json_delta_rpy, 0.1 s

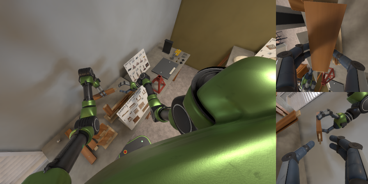R 582 -126 334, 33 94 -1, 37 -12 92, 38, tips 0 -28 145, 12 27 146, -12 27 147. L 605 28 337, -45 -16 -88, 88 5 -46, 50, tips 0 32 144, 12 -35 146, -12 -34 146. Base. Camera 96 -34 1046, 45 -25 -86, -48 -88 0

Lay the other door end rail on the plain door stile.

{"left": {"position": {"x": 0.7, "y": -4.2, "z": 1.6}, "rotation": {"roll": -0.1, "pitch": -0.3, "yaw": -0.3}, "grip": 0.27}}
